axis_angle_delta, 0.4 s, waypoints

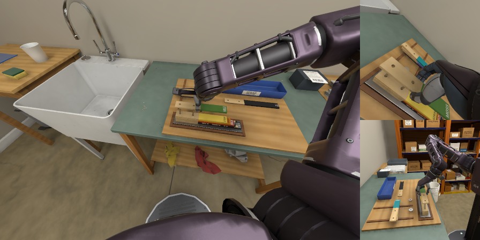R 444 -143 969, 0 0 -100, 94 -33 0, 29, tips 13 18 104, 20 59 106, 6 59 105, -8 35 47, -18 35 43. Base. Camera 125 -15 1304, 61 -11 -78, -18 -98 0

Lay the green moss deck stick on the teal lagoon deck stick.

position: 0.1 0.0 0.5; gripper: 1.5; thumb: 0.2 1.7 -0.4; index: -0.1 -1.0 -0.2; middle: 0.0 -0.9 -0.3; ring: -0.1 0.1 0.0; little: 0.0 0.0 0.0
base: 0.0 0.0 0.0
